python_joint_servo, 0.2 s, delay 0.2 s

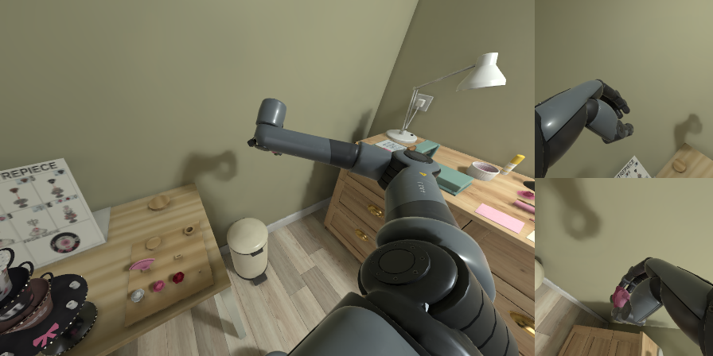R joints 44 77 -38 108 41 -85 40, 618 -421 957, -4 -45 -89, 98 -18 4, 39, tips 17 18 124, 26 72 125, 6 74 124, -14 42 56. L joints 113 91 -46 119 96 -70 45, 458 124 1384, 53 -24 -82, -74 35 -58, 19, tips 17 -29 123, 25 -65 124, 6 -65 124, -13 -40 67. Torso joints 535. Base. Head -34 39. Camera 122 -48 1302, 65 -44 -62, -56 -83 0
right.servo_j([0.765, 1.351, -0.660, 1.893, 0.715, -1.483, 0.696])
right.gripper.move(0.039)
right.move_thumb(0.017, 0.018, 0.124)
right.move_index(0.026, 0.072, 0.125)
right.move_middle(0.006, 0.074, 0.124)
right.move_ring(-0.014, 0.042, 0.056)
left.servo_j([1.968, 1.583, -0.806, 2.073, 1.669, -1.214, 0.786])
left.gripper.move(0.019)
left.move_thumb(0.017, -0.029, 0.123)
left.move_index(0.025, -0.065, 0.124)
left.move_middle(0.006, -0.065, 0.124)
left.move_ring(-0.013, -0.040, 0.067)
torso.move(0.535)
base.move(0.000, 0.000, 0.000)
head.move(-0.592, 0.673)

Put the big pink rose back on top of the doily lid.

right.servo_j([0.769, 1.348, -0.661, 1.893, 0.714, -1.487, 0.696])
right.gripper.move(0.025)
right.move_thumb(0.018, 0.034, 0.121)
right.move_index(0.025, 0.066, 0.123)
right.move_middle(0.006, 0.066, 0.122)
right.move_ring(-0.013, 0.043, 0.056)
left.servo_j([1.969, 1.584, -0.804, 2.072, 1.671, -1.217, 0.785])
base.move(0.000, 0.000, 0.228)
